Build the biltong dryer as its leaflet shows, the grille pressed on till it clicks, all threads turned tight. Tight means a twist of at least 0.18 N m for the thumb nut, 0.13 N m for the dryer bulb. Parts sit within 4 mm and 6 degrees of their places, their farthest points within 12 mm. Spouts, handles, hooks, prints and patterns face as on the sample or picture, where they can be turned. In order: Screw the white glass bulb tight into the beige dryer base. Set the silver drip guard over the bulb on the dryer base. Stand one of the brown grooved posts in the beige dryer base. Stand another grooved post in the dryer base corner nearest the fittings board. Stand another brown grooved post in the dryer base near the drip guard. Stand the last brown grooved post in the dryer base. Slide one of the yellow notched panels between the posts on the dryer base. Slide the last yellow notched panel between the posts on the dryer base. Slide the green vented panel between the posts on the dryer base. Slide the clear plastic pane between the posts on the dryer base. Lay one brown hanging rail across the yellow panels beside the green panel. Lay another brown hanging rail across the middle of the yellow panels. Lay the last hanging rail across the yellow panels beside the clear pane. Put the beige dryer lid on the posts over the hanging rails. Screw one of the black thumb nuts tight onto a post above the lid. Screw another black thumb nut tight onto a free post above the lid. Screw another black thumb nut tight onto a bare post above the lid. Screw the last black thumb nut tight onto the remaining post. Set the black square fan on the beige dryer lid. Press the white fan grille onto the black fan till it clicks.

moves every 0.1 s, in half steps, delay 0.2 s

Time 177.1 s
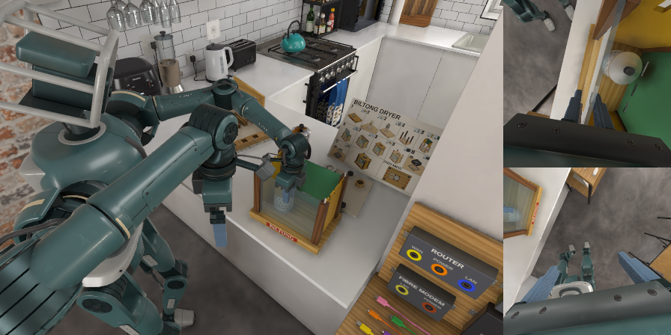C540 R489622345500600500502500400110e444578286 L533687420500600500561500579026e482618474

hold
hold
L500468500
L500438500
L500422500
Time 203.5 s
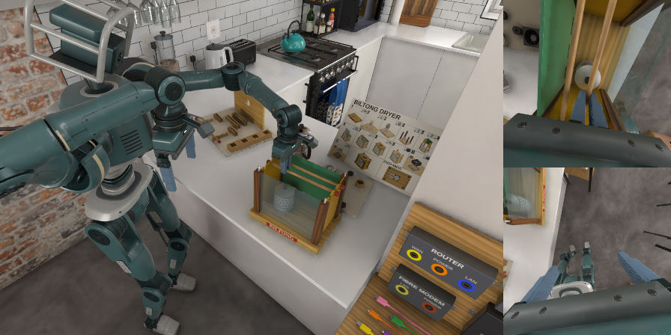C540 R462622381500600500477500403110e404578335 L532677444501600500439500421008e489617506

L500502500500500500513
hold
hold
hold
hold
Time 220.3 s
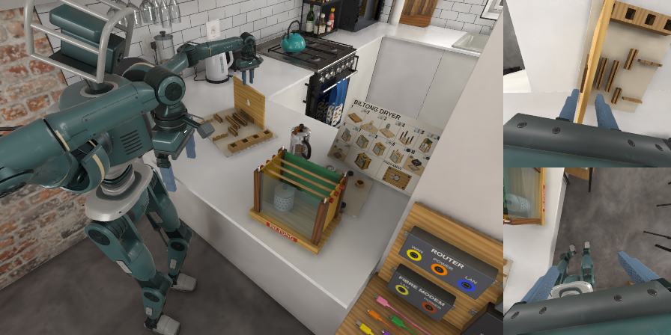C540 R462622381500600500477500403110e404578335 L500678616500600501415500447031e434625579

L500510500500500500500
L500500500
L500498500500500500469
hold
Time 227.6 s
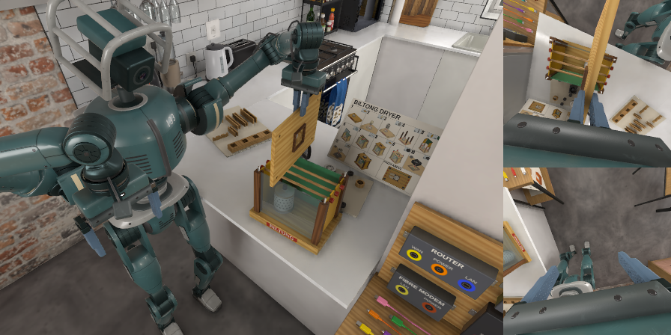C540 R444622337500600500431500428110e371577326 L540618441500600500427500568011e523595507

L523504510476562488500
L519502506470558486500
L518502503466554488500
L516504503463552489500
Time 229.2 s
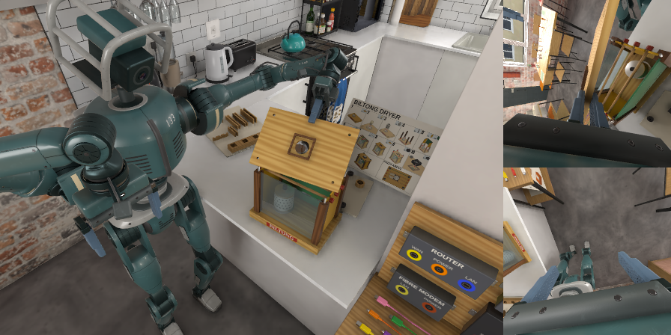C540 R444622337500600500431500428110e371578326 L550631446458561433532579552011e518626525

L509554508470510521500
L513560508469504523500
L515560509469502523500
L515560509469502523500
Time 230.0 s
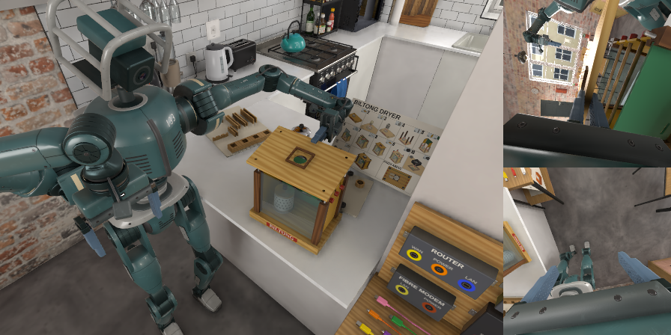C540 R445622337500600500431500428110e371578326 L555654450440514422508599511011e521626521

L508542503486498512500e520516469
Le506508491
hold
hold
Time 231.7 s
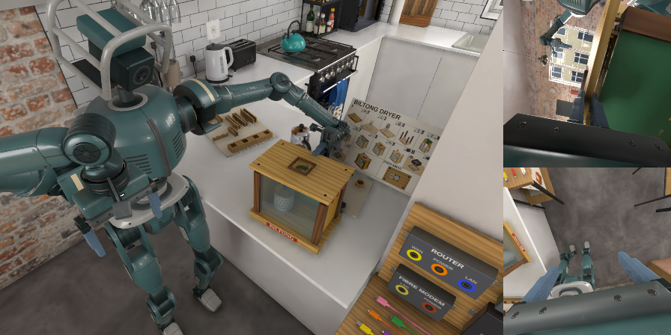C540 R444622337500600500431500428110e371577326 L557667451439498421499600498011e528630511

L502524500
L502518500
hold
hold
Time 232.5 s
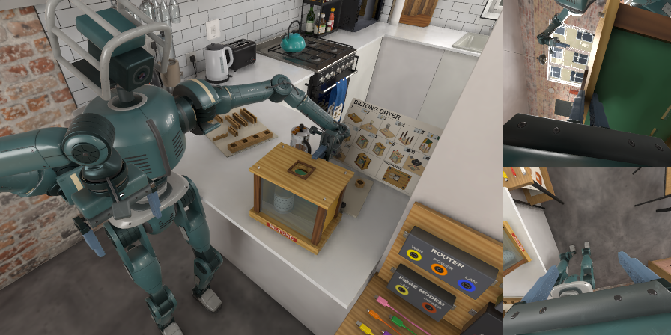C540 R444622337500600500431500428110e371577326 L557670451439499421499600499011e529631510

hold
hold
hold
L500500498
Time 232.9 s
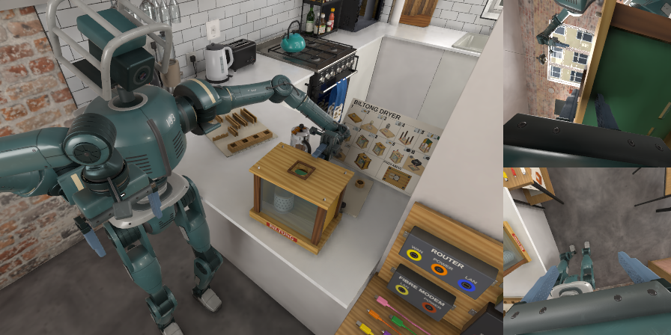C540 R444622337500600500431500428110e371578326 L557671451439499421499600499031e529631510

hold
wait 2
L518502524502500498508
L537506543507500495500
L541516542514500488500
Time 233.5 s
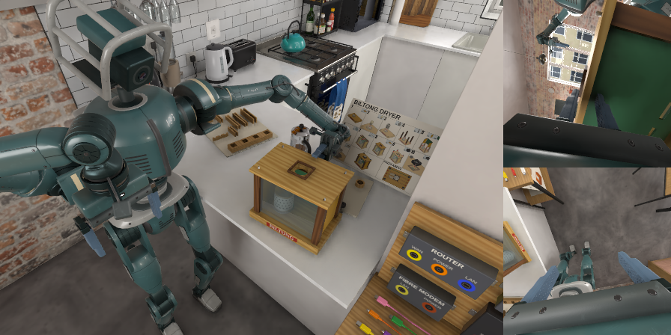C540 R444622337500600500431500428110e371577326 L558671452439500421499600500033e530631509

L536526527524502482500
L531532518529500477500
L532534516531500475500
L530534516531498477500
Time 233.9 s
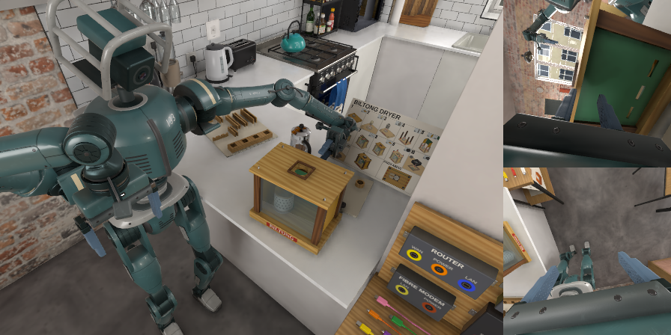C540 R444622337500600500431500428110e371577326 L566676459439519423511598515039e532632504

L530532514531496477500
L530532514531494477500
L528532511531492477500
L527530509530490479500
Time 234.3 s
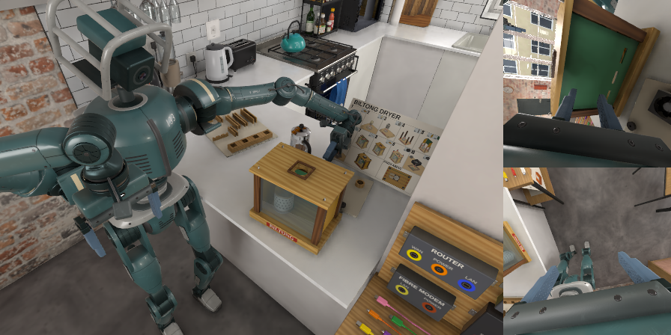C540 R444622337500600500431500428110e371577326 L573683462447545428527589536039e532630504

L527530509530486479500
L528530505532482481500
L528530505533478484500
L526528503533472486500
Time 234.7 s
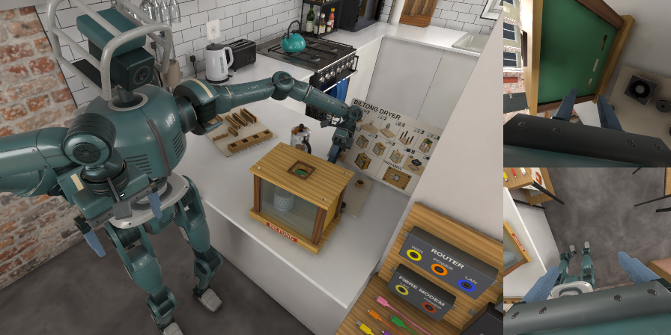C540 R444622337500600500431500428110e371577326 L578689464461567437534574558039e530626509

L524526502531468485500
L522524502531466487500
L522524500532466490500
L522526500534466492500
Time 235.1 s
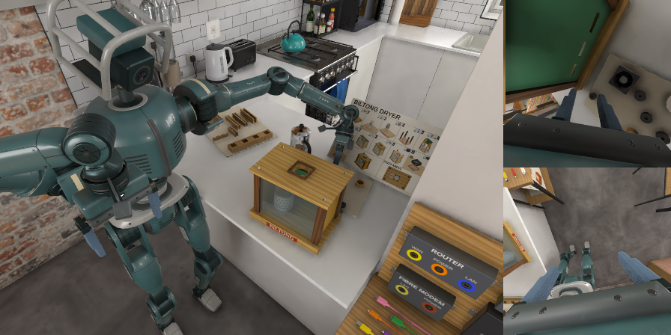C540 R444622337500600500431500428110e371577326 L584695465482584448526555580039e526625515

L520526500536464494500
L516526499537464497500e510498488
L517524497537462499500e518498477
L515526495536460500500e524502470
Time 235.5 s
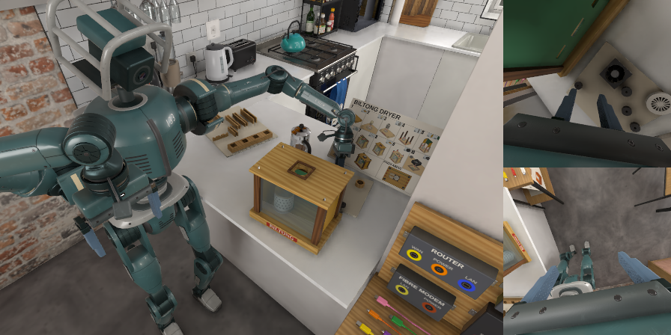C540 R444622337500600500431500428110e371578326 L588700464497595469506531595039e526624515

L514528490534456502500
L512534480528446503500
L514538470522434504500
L512542457515426505500
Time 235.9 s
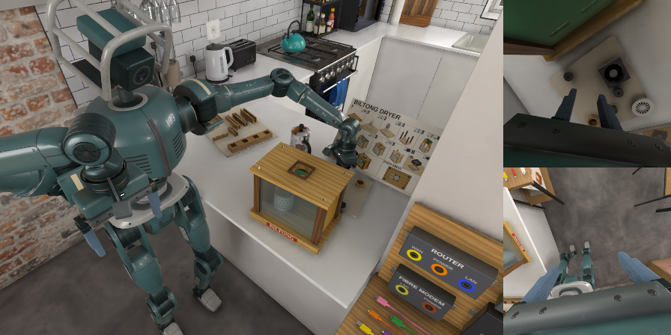C540 R444622337500600500431500428110e371577326 L591706462502600492474508596039e532624506

L507542450509424504500
L504542444504426503500
L503536448500434500500
L502522466500458500500
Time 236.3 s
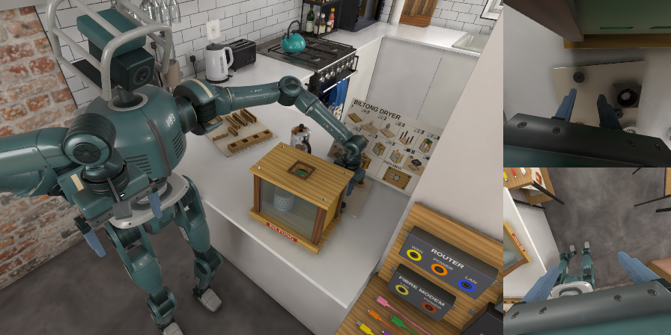C540 R444622337500600500431500428110e371578326 L593715452500600501428500570039e537627491

L501508486
hold
hold
hold
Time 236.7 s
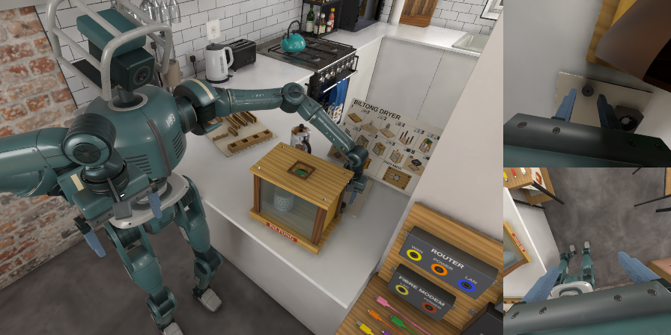C540 R444622337500600500431500428110e371578326 L593718447500600501417500555039e539628487

hold
L500500502
hold
L500498502
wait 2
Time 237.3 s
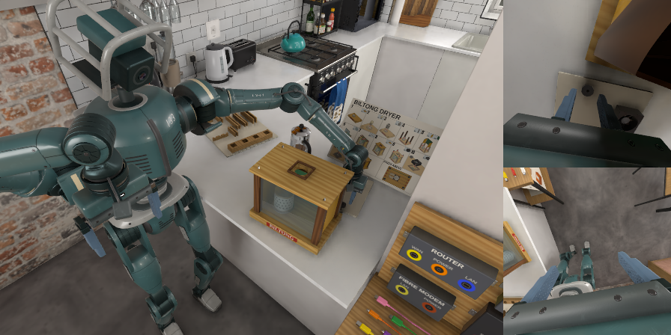C540 R444622337500600500431500428110e371578326 L593718448500600501417500555039e538628487

hold
L498518502498502500500
L498534502
L498540502
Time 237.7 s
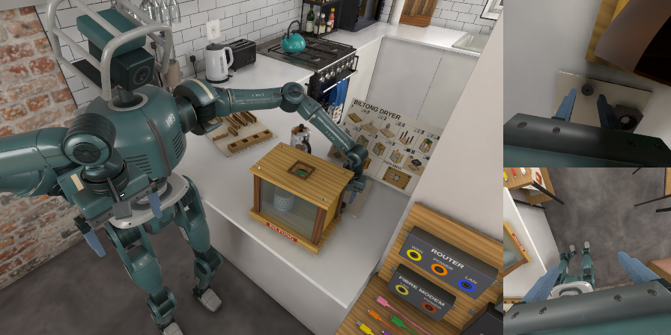C540 R444622337500600500431500428110e371578326 L593718448500600500417500556039e538628487

L500534498
L500520500
hold
L500500500
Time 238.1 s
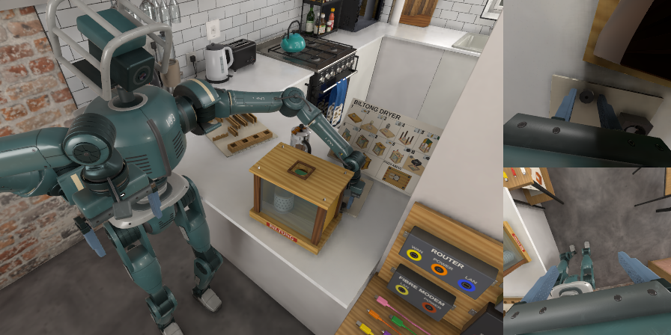C540 R444622337500600500431500428110e371578326 L592726448500600500417500556039e539632485

L500500500500500500492
hold
L500500500500500500492
L500500500500500500492
hold
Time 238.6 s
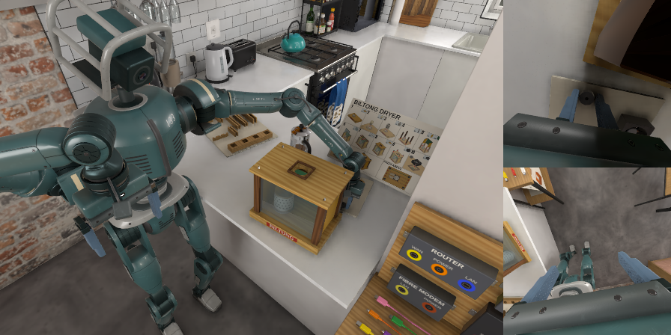C540 R444622337500600500431500428110e371578326 L592726448500600500417501556030e539632485

L500500500500500500492
hold
L500500500500500500492
hold
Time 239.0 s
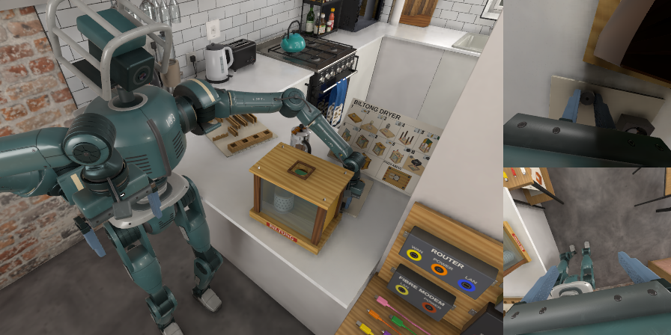C540 R444622337500600500431500428110e371578326 L592726448500600500417501556025e539632485

hold
L506458509
Re500500500 L511414516e497454530
L508388512
L499388504
L496388497
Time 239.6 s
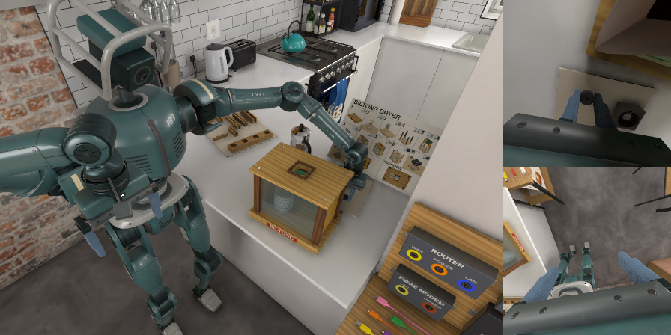C540 R444622337500600500431500428110e371578326 L594711450501600499417501556025e538625490

L493388493
L488386486
L485388481500498502500
L480392474
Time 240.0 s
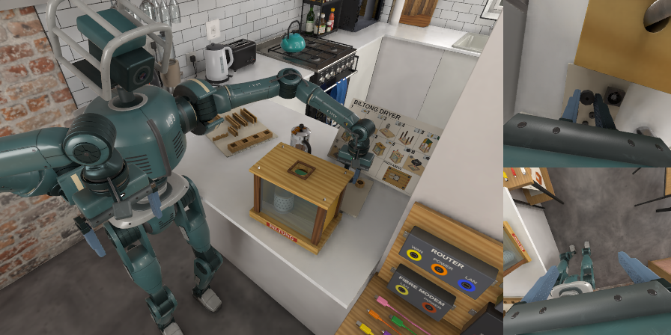C540 R444622337500600500431500428110e371578326 L593687449501600500417501556025e535617496

L475396467500496502500e495460495
L464414453502496500500
L451434436502494500500
L439458420500494500500
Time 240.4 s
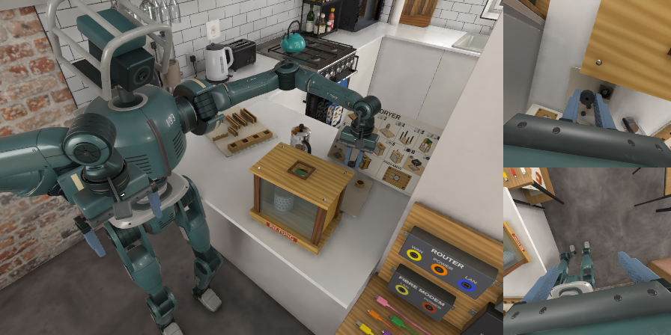C540 R444622337500600500431500428110e371578326 L587666442500600500416500554025e534610496

L435472411500492500500
L431478410500492500500
L431480410500492502500
L431480410500492502500e504472446
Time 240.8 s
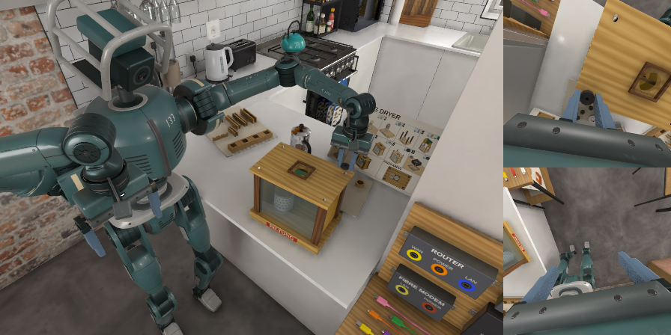C540 R444622337500600500431500428110e371578326 L574659424501600500413501549025e535605489

L433482411500492500500e500470441
L444492425498494500500e499476451
L457504444498496502500e501490460
L477508469
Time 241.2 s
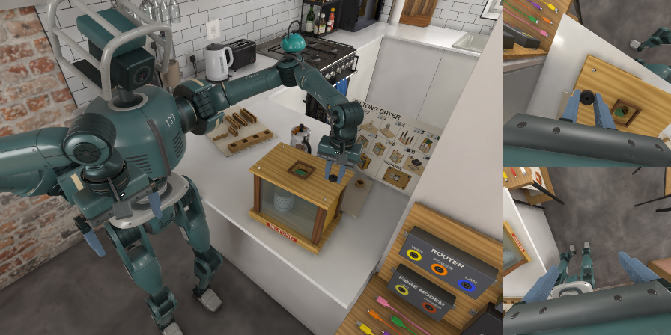C540 R444622336500600500431500428110e371578326 L560656406501600500411501545025e536599478

L492504488500498500500
hold
hold
L502510502500486500500
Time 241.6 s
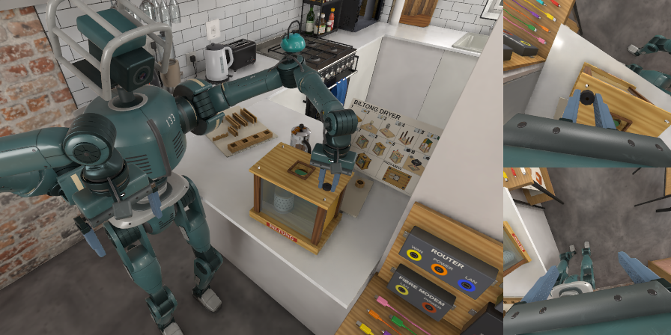C540 R445622337500600500431500428110e371578326 L557656402500600500410500543025e536599475

L502520500500472500500
L500526500500466500500
L500524500500466500500
L500524500500464502500
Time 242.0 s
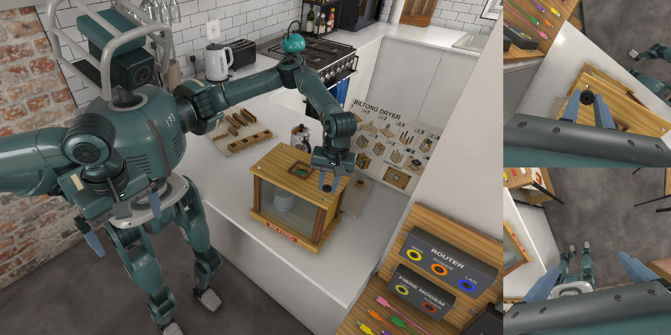C540 R444622337500600500431500428110e371578326 L557659402500600500405500531025e536600475

L500522500500466502500
L500514500498480500500
L500504500
hold
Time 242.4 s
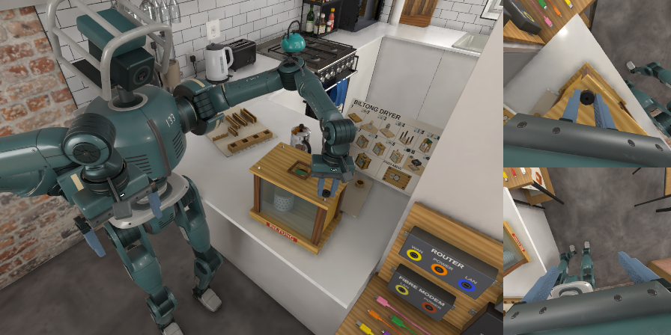C540 R444622337500600500431500428110e371578326 L557664402500600500400500508025e536601474

L502498500500500500500
hold
L500504498
L500510498
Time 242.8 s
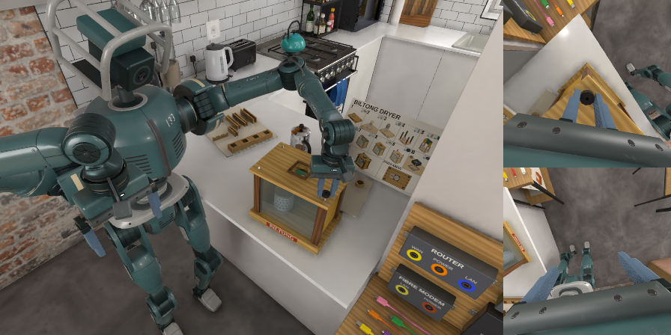C540 R444622337500600500431500428110e371578326 L557664402500600499400500507025e537601475

L500516498
L502518498
L500514500
hold
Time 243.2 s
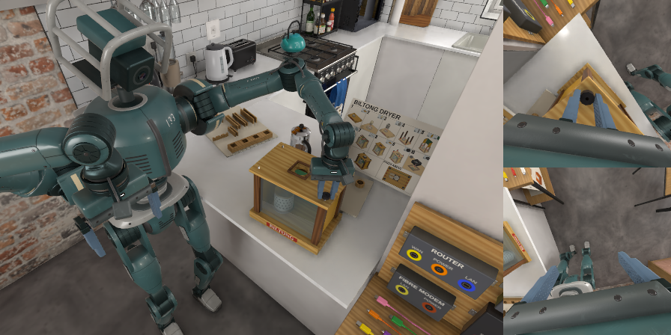C540 R444622337500600500431500428110e371578326 L557667402500600499400500507025e537602474

hold
L500502500500546500506
L500502500500592500500
L500502500500612500500
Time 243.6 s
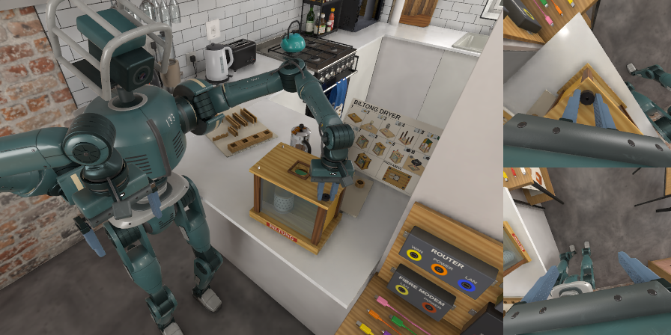C540 R444622337500600500431500428110e371578326 L557667402500600499402500518025e537603474

L500502500500614500500e502506500
L500502500500614498500
L500502500500614498500
L500502500500614500500
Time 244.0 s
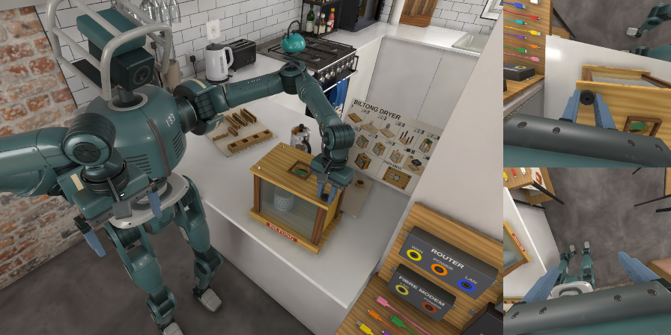C540 R444622337500600500431500428110e371577326 L557667402500600499446500584025e538605475

L502502500500616500500
L502502500500616498500e500504500
L500502500500616498500
L500502500500616498500
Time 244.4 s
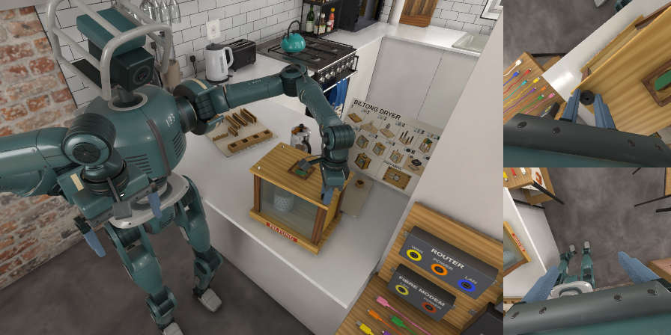C540 R444622337500600500431500428110e371577326 L557667402500600500515501599025e538607475

L500502500500614500500
L500502500500614500500
L502502500500614500500e502506500
L502502500500616498500
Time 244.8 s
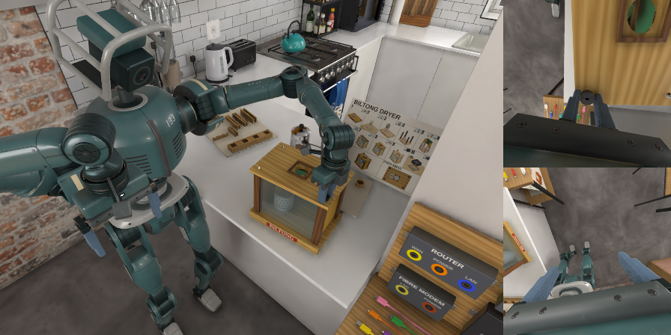C540 R444622337500600500431500428110e371578326 L557667402500600500588500547025e539609475

L500502500500614498500
L500502500500616498500e500504502
L500502500500616500500
L502502500500616500500
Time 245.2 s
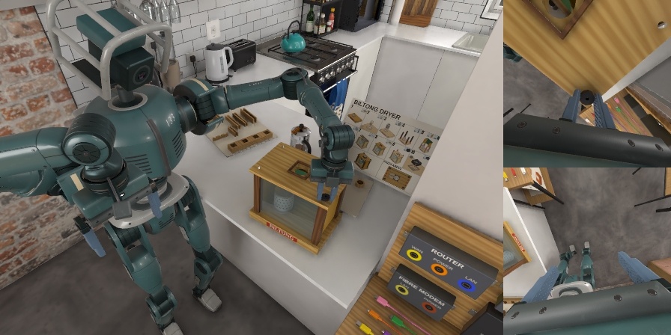C540 R444622337500600500431500428110e371578326 L557667402500600500594500467025e539610475

L502502500498614500500
L502502500498614498500e502504502
L500502500500614498500
L500502500500616498500
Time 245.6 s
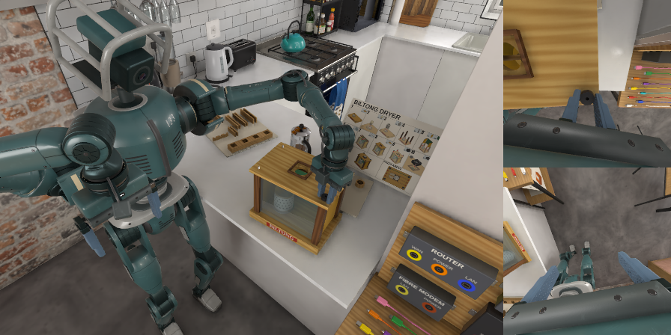C540 R444622337500600500431500428110e371578326 L557667402500600500540500408025e539611475

L502502500500616500500
L502502500500614500500e500502502
L502502500500614500500
L500502500500614498500
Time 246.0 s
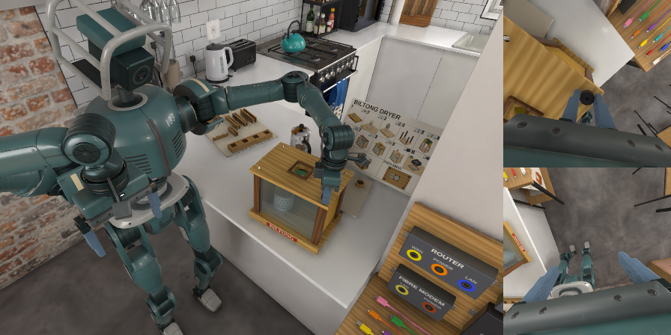C540 R444622337500600500431500428110e371577326 L557667402500600500459499409025e539612475

L500502500500608498500
L500502500500570500500
hold
L502502500500504500500
